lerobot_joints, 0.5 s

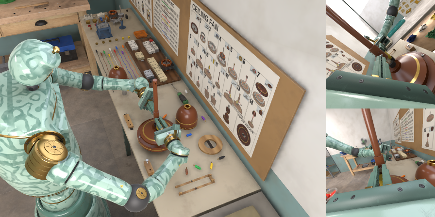R joints 60 31 -70 73 -39 65 -121, 523 -18 165, -5 100 2, 100 5 -1, 10. L joints 46 28 -44 74 -66 74 -173, 525 49 159, -1 -100 0, -48 1 -88, 2. Torso joints 314. Base. Camera 212 -854 1103, 27 67 -70, 93 -38 -1
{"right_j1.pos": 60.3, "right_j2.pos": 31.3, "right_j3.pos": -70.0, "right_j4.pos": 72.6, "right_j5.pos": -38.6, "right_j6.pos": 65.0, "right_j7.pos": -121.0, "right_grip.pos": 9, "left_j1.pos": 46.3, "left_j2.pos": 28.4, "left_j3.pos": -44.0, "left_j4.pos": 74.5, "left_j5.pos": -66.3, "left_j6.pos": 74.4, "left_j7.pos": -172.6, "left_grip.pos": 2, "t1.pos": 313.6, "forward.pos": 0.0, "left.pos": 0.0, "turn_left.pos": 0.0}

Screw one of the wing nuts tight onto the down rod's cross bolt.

{"right_j1.pos": 60.4, "right_j2.pos": 31.3, "right_j3.pos": -70.2, "right_j4.pos": 72.6, "right_j5.pos": -38.8, "right_j6.pos": 65.1, "right_j7.pos": -120.9, "right_grip.pos": 0, "left_j1.pos": 46.2, "left_j2.pos": 28.3, "left_j3.pos": -44.0, "left_j4.pos": 74.4, "left_j5.pos": -66.2, "left_j6.pos": 74.4, "left_j7.pos": -172.6, "left_grip.pos": 37, "t1.pos": 313.5, "forward.pos": 0.0, "left.pos": 0.0, "turn_left.pos": 0.0}
